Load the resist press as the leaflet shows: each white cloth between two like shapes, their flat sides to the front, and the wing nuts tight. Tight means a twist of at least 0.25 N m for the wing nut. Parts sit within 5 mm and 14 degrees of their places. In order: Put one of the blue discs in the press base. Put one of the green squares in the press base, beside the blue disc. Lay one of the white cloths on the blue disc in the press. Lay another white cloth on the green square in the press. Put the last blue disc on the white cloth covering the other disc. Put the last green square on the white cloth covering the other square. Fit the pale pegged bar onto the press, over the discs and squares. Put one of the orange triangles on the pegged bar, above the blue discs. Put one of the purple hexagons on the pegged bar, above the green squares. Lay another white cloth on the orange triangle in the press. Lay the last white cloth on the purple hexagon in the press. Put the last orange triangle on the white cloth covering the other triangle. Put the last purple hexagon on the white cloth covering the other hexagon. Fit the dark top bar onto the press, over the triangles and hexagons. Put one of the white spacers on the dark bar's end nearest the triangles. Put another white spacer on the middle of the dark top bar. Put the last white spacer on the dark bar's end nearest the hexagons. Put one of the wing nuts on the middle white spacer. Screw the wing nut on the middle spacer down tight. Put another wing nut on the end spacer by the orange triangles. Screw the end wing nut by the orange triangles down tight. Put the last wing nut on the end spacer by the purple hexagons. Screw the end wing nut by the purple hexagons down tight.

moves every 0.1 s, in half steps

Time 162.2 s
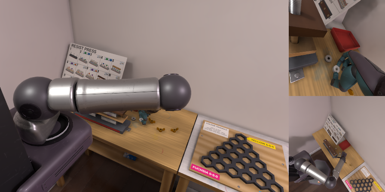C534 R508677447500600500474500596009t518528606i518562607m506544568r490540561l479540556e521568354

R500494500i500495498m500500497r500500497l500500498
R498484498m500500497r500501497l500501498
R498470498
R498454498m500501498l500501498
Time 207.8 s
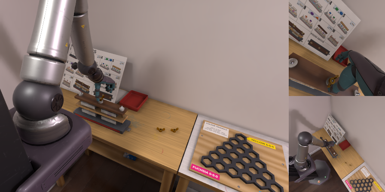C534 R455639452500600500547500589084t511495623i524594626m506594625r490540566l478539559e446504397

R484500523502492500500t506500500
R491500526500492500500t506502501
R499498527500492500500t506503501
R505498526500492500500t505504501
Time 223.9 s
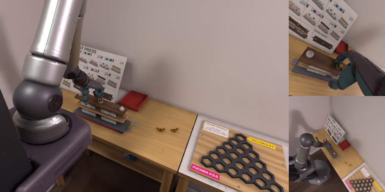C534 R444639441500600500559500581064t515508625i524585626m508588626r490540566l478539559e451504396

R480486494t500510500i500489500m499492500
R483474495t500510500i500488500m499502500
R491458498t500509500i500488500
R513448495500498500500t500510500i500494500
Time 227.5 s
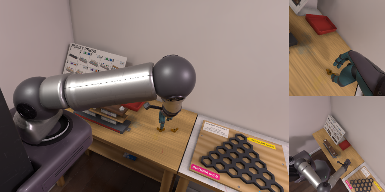C534 R532663429500600500508500600027t515526624i524568626m506568625r490540566l478539559e516550340

R496554499
R496546499
R498530498
hold
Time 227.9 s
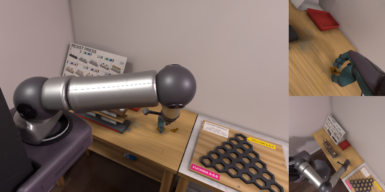C534 R532671429500600500508500600027t515526624i524568626m506568625r490540566l478539559e518556342

R498504498500498500500
hold
hold
hold
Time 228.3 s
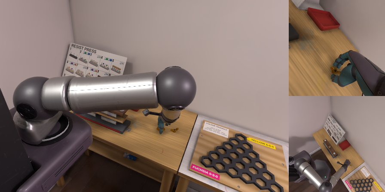C534 R532672429500600500507500600027t515526624i524568626m506568625r490540566l478539559e518557341

R498500498t500505500i500495500m500495500
hold
R498498498t500505500i500494500m500495500
Rt500505500i500494500m500495500
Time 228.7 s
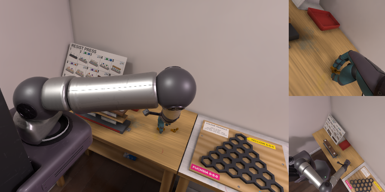C534 R532672428500600500507500600017t515530624i524562626m506562625r490540566l478539559e518557341

Ri500494500m500495500
Rt500505500i500494500m500495500
Rt500501500i500498500m500499500
Rt501506498i499497499m500498499
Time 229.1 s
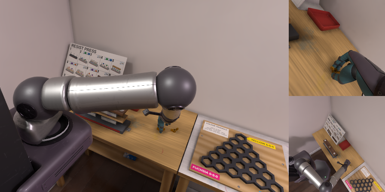C534 R532672429500600500507500600012t515531625i524558626m507559626r490540566l478539559e518557341

Rt501511497i499495498m500496498r500500497l501500498
R498490498t501512497
R498478498t501512497i499493498m499495498r500500497l501500497
R498460498m499494498r500500497
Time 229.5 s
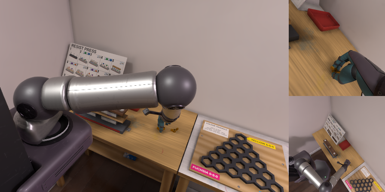C534 R532671428500600500507500600010t515533625i524558626m507559626r490540563l479539557e518556341

R498452498r500500497l501500498
R500458500r500500497l500500498
hold
Rr500501497l500500498
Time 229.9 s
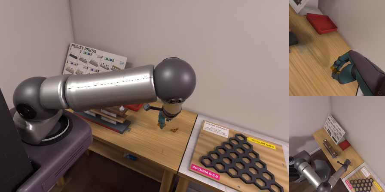C534 R532665428500600500507500600010t515533625i524558626m506558626r490540560l479539554e517551340

hold
R498498498r500501498l500501498
hold
R496484499
R494458499r499501499l500501499
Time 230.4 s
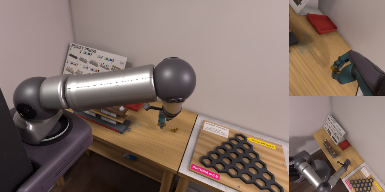C534 R532664428500600500507500600010t515533625i524558626m506558626r490541557l478540552e516550340

R480428504502502500500
R461404508502504500500
R432400515500506500500r500501499l500501499
R407412524500510500500
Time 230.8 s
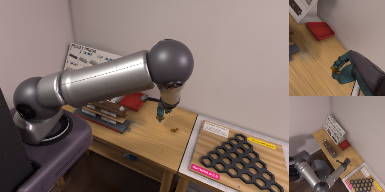C534 R528651430500600501509499600010t515533625i524558626m506558626r490542556l478542551e512538340

R385432528498514500500
R372448533500520500500
R366458532500522500500
R364462533500524500500
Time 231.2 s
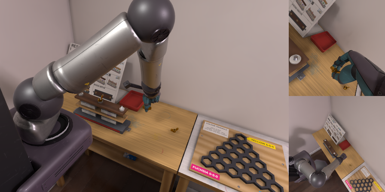C534 R509642435500600501518499598010t515533625i524558626m506558626r490543556l478542551e500520355

R364464533500526500500e380412619
R366464532500526500500e369422613
R366466532500528500500e357434605
R366464532500528500500e345442593
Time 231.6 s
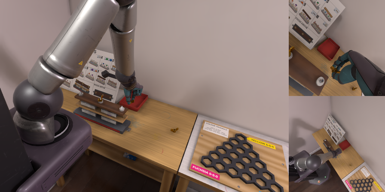C534 R487637440500600501531499595010t515533625i524558626m506558626r490543556l478542551e480506373

R366464534500528500500e340452578
R368464534500528500500e344460559
R368466532500528500500e349468541
R368466532500526500500e356476526
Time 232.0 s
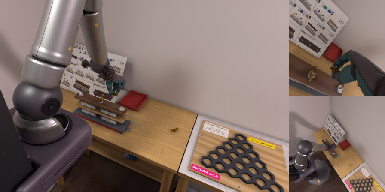C534 R467631446500600501546499589010t515533625i524558626m506558626r490543556l478542551e456499384

R366466532500526500500e370484513
R364466535500524500500e395490504
R362468533500524500500
R361472531498520500500
